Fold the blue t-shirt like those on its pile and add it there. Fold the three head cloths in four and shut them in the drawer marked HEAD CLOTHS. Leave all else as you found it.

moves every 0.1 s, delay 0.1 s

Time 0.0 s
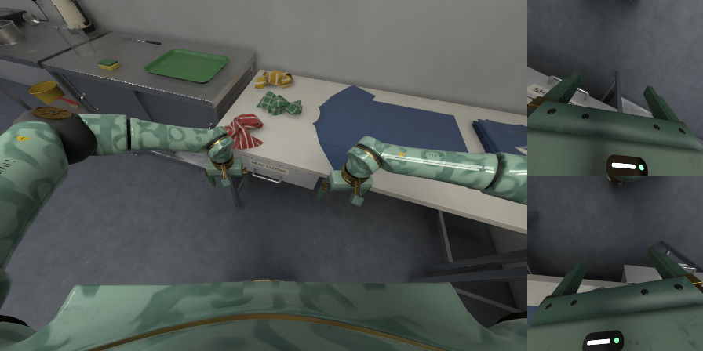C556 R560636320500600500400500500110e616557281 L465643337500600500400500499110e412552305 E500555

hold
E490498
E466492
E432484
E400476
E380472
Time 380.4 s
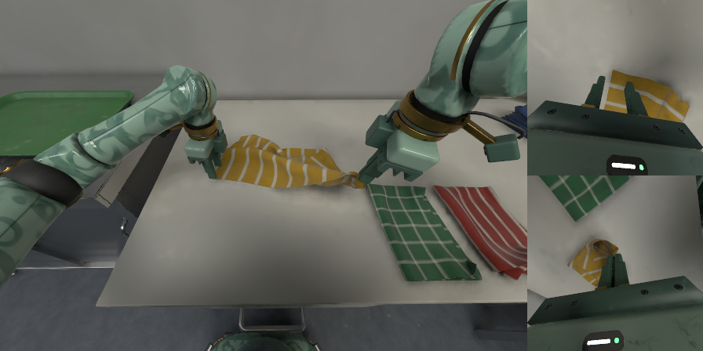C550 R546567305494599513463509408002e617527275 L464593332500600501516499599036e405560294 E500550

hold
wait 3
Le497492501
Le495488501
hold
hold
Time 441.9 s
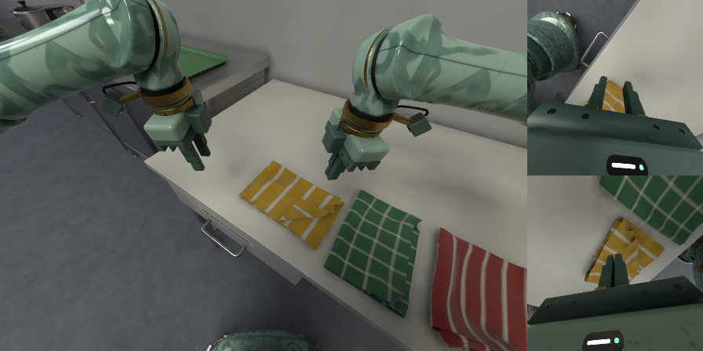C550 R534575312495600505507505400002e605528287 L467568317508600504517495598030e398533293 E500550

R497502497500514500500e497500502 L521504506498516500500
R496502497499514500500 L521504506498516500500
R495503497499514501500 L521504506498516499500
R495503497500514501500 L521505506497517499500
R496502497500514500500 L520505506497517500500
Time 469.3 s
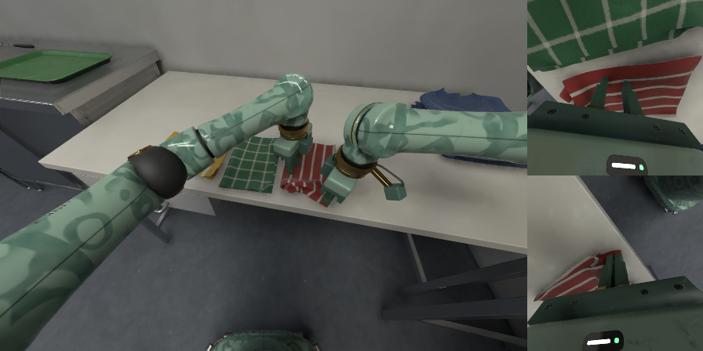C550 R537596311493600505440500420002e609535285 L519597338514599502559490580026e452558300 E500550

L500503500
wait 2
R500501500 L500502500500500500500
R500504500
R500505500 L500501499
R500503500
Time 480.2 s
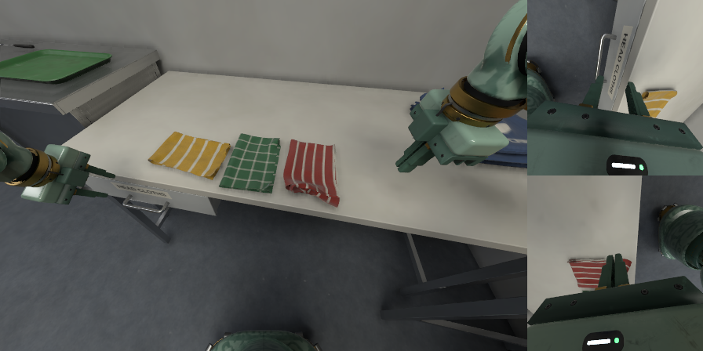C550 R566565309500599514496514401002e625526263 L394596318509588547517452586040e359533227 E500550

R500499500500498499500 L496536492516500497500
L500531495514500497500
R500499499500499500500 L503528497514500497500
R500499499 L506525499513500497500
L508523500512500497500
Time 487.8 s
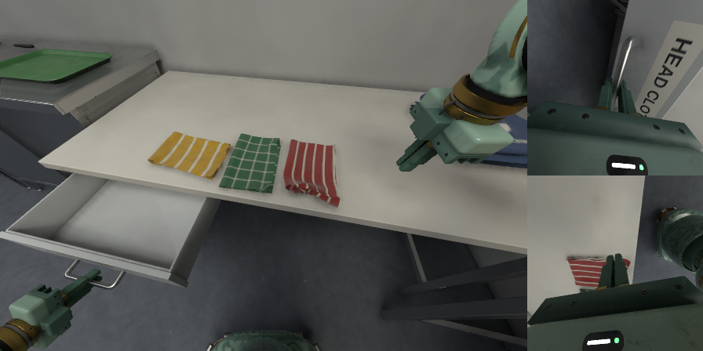C550 R566564309500599514500514401002e625526263 L389631274517554582510416553012e359532218 E500550

L498498493
L498498493
L498498492
L498498492
L498498492
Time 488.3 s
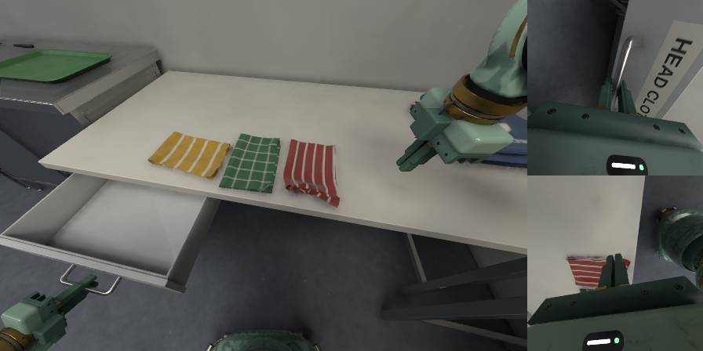C550 R566564309500599514500514401002e625526263 L388631271517554582510416553012e359532218 E500550

L498498493
L498498492
L498498492
L498498492
L498498493
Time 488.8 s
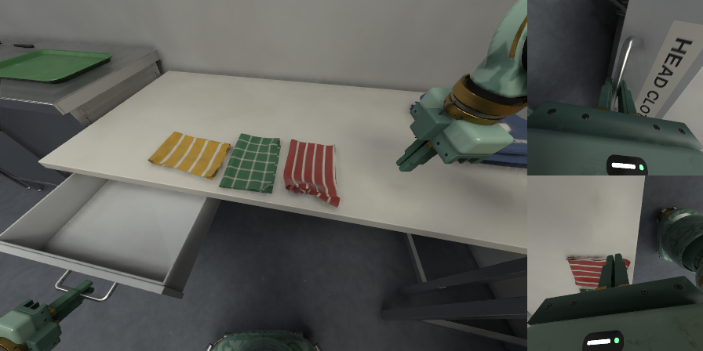C550 R566564309500599514500514401002e625526263 L387631268517554582510416553012e359531218 E500550

L498498492
L498498492
L498498493
L498498493
L498498492
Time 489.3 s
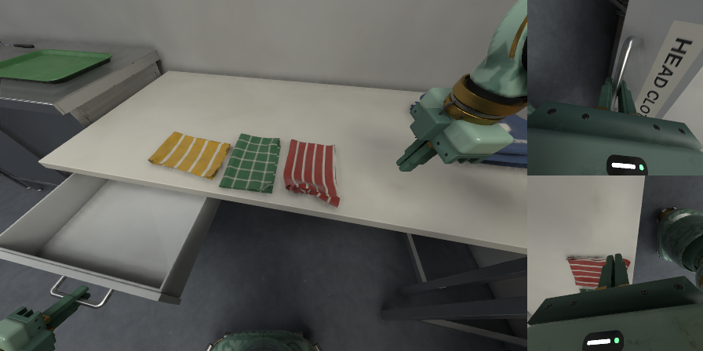C550 R566564309500599514500514401002e625526263 L387631265517554582510416553012e359531218 E500550

L498498492
L498498492500501501500
L498498493
L498498493
L498498493
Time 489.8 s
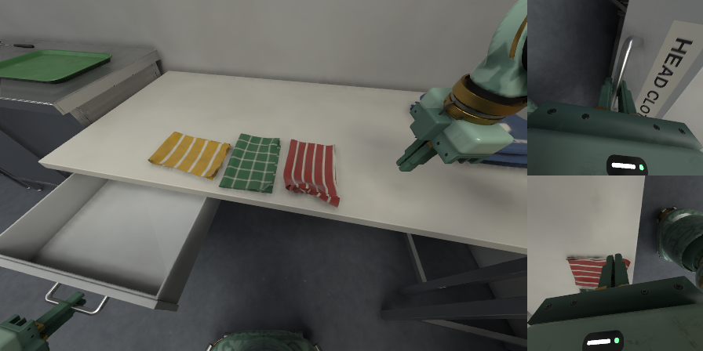C550 R566564309500599514500514401002e625526263 L386631262517554582510416553012e359531217 E500550

L498498492
L498498492
L498498492
L498498493
L498498493
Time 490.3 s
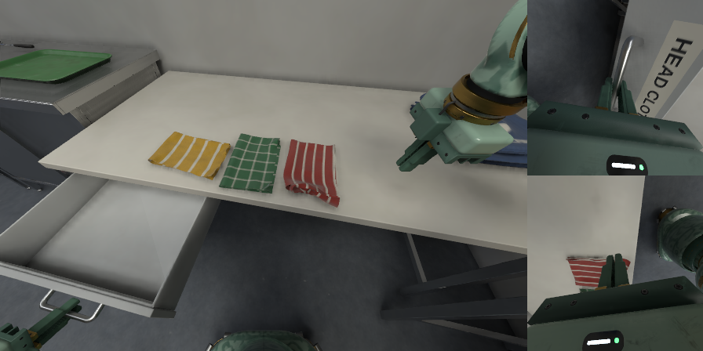C550 R566564309500599514500514401002e625526263 L385631259518554582510416553012e359531217 E500550

L498498493
L498498492
L498498492
L498498492
L498498493
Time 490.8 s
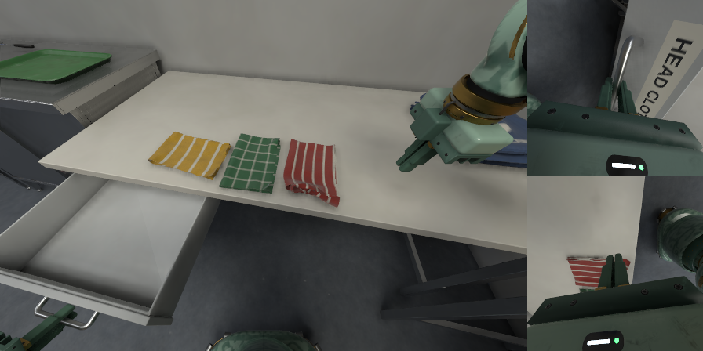C550 R566564309500599514500514401002e625526263 L385631256518554582510416553012e359531217 E500550

L498498493
L498498492
L498498492
L498498492
L498498493
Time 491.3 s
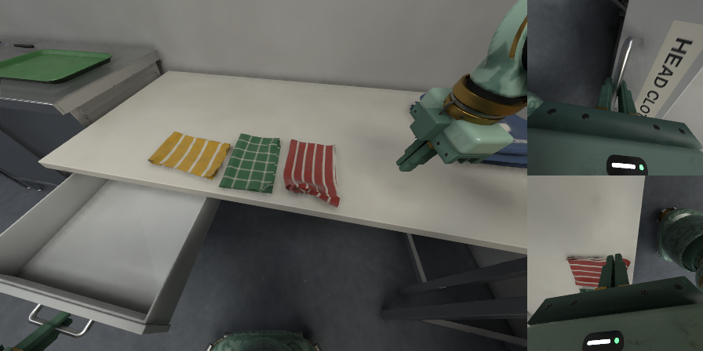C550 R566564309500599514500514401002e625526263 L384631253518554582510416553012e359531217 E500550

L498498493
L498498492
L498498492
L498498492
L498498493
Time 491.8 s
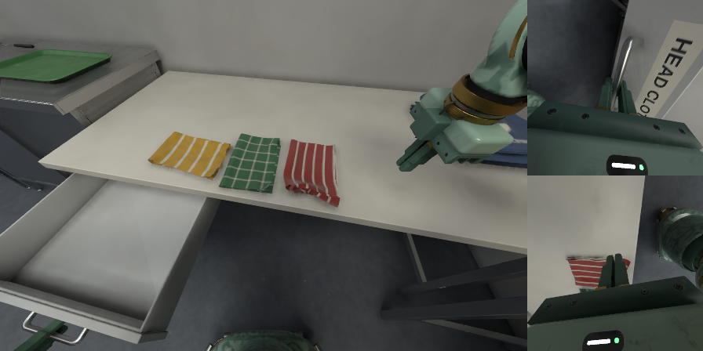C550 R566564309500599514500514401002e625526263 L384631250518554582510416553012e359531218 E500550

L498498492
L498498492
L498498493
hold
hold
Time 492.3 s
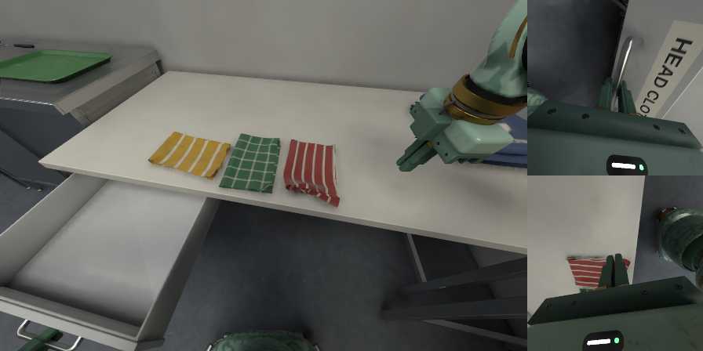C550 R566564309500599514500514401002e625526263 L383631248518554582510416553012e359532218 E500550

hold
L500499500500500500500
hold
hold
hold
hold
hold
hold
hold
L500500500500500500520
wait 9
L500500499500500501500
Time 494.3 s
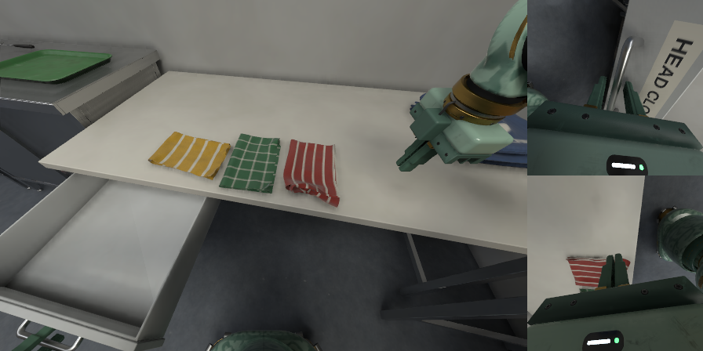C550 R566564309500599514500514401002e625526263 L383631248518554582510416553032e359532218 E500550

hold
hold
L500499499
L499496495
L498492489
L497489484e500492503
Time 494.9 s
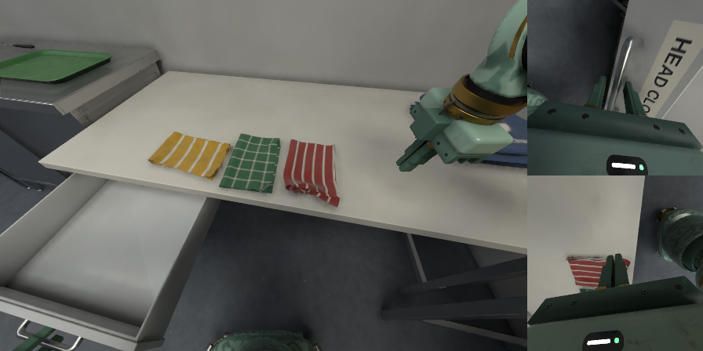C550 R566564309500599514500514401002e625526263 L383630246517554582511416553032e359531217 E500550

L496487482e500492505
L496489484
L497492488
L499495493
hold
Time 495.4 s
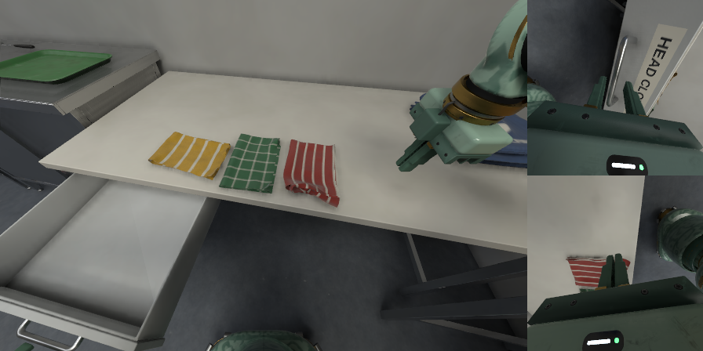C550 R566564310500599514500514401002e625526263 L381625238517554582511416553032e359528218 E500550

hold
hold
L500500501
L500500501500501500500 B500500502
L501500502 B500500504
L501500504500501500500 B500500505
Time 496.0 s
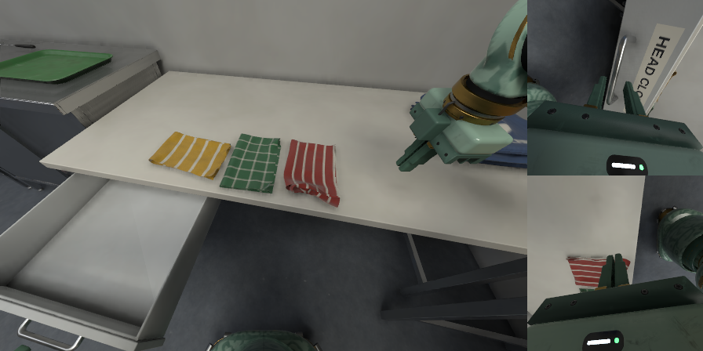C550 R566564310500599514500514401002e625526263 L381625239518554582511416553032e359528218 E500550

L502499506 B500499506
L502499506500502500500 B500499508
L503499507500503500500 B500499510
L503500509 B501500512
L503500510500502500500 B501500513
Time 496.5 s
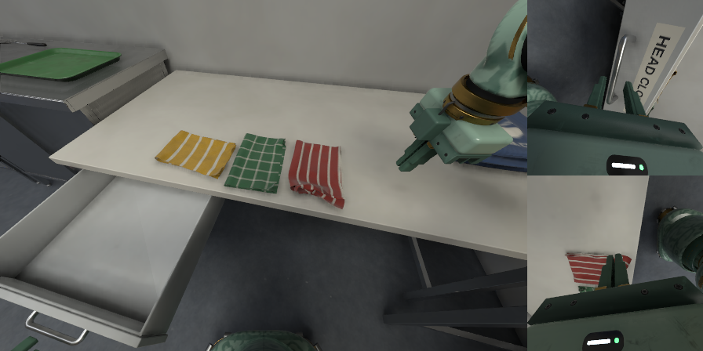C550 R566564310500599514500514401002e625526263 L382624243520554581513416553032e360526219 E500550

L504500511500503500500 B500499514
L505499511500504500500 B500499516
L506499512500504500500 B501499517
L505500514500503500500 B501499518
L506500515500503500500 B500499519
